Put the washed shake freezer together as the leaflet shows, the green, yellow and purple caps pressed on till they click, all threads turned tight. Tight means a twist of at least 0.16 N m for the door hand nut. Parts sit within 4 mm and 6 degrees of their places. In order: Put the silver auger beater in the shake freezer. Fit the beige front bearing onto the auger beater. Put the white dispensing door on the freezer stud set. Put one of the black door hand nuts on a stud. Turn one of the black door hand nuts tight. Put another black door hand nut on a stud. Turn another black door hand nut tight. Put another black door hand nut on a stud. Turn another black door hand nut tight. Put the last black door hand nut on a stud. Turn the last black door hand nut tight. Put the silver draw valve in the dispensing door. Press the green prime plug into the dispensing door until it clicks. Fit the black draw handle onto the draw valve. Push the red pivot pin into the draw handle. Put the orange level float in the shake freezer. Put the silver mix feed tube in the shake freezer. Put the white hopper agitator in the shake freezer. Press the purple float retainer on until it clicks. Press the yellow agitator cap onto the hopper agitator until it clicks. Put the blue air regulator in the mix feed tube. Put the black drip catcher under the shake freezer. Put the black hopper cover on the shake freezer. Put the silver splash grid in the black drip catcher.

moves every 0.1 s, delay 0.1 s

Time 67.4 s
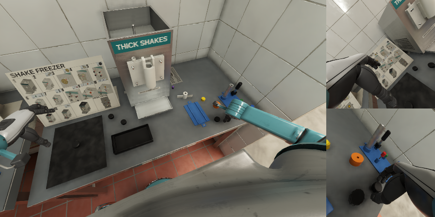C556 R592649336500600500581501559041t515519624i524574626m506575625e615578266 L401591294494595530518531407096t515512623i521394624m504394625e370546194

hold
R500500500
Rt500502500i500497500m500498500
Rt500505500i500495500m500496500
Ri500495500
Rt500504500i500495500m500496500
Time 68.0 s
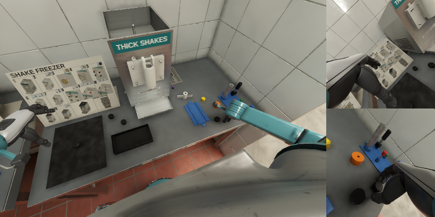C556 R592649336500600500581500559037t515521624i524572625m506572625e615578266 L401591294494595530518531407096t515512623i521394624m504394625e370546194

Rt500503500i500495500m500496500
Rt500503500i500495500m500496500
Rt500503500i500495500m500496500
Rt499504500i500495500m500496500
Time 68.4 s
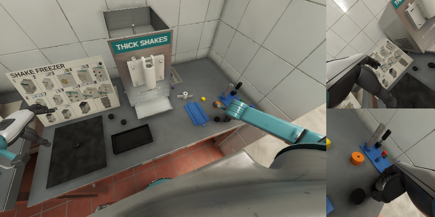C556 R592649336500600500581500559028t516524624i524566626m506568625e615578266 L401591294494595530518531407096t515512623i521394624m504394625e370546194

Rt499499500i500499500m500496500
Rt500499500m500496500
Rt501505499i500497499m500499500
Rt501513497i499493498m500498498
